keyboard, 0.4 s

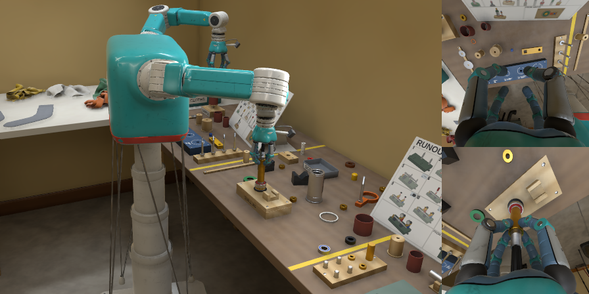R 156 619 1407, -1 100 0, -83 -1 -55, 17, tips 0 -14 123, 15 0 123, 0 17 122, -15 0 122. L -2 446 2011, 0 100 0, 87 0 -49, 40, tips 0 27 123, 27 0 123, 0 -26 123, -27 0 123. Base. Camera 771, 1 38 93, 100 -3 0

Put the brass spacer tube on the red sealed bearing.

R> f8 x15 index 0 0 -1
